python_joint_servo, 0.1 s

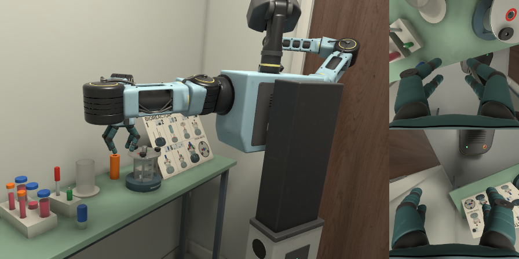R joints -2 125 24 116 -50 91 124, 366 -301 411, 0 0 -100, 0 100 0, 112, tips 19 -66 131, 19 66 131, -19 66 131, -19 -66 131. L joints 105 102 -104 131 -92 92 -55, 325 383 219, 0 -1 -100, 9 -100 1, 44, tips 19 30 131, 19 -30 131, -19 -30 131, -19 30 131. Torso joints 773. Base. Camera -627 680 546, 82 -51 -24, -51 -86 8
right.servo_j([-0.033, 2.179, 0.414, 2.018, -0.868, 1.594, 2.169])
right.gripper.move(0.112)
right.move_thumb(0.019, -0.066, 0.131)
right.move_index(0.019, 0.066, 0.131)
right.move_middle(-0.019, 0.066, 0.131)
right.move_ring(-0.019, -0.066, 0.131)
left.servo_j([1.833, 1.774, -1.814, 2.289, -1.599, 1.609, -0.963])
left.gripper.move(0.044)
left.move_thumb(0.019, 0.030, 0.131)
left.move_index(0.019, -0.030, 0.131)
left.move_middle(-0.019, -0.030, 0.131)
left.move_ring(-0.019, 0.030, 0.131)
torso.move(0.773)
base.move(0.000, 0.000, 0.000)

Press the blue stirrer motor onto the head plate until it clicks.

right.servo_j([-0.034, 2.181, 0.414, 2.017, -0.868, 1.594, 2.169])
left.servo_j([1.830, 2.004, -1.775, 2.270, -1.635, 1.669, -1.209])
